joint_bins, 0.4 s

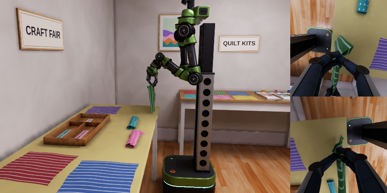R joints -42 -14 132 -26 -87 -143, 348 -47 1022, 0 0 -100, -100 3 0, 0, tips 0 -6 147, 12 5 148, -12 7 148. L joints -23 -19 143 -15 -87 -161, 350 140 1061, 0 0 -100, 100 1 0, 0, tips 0 4 145, 12 -4 146, -12 -5 146. Torso joints 749. Base. Camera 250 2167 1326, 8 -98 -18, -100 -8 1

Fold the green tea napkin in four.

142 136 104 134 148 123 1 128 128 128 128 128 128 128 128 128 139 139 98 134 148 123 1 128 128 128 128 128 128 128 128 128 128 128 128 128
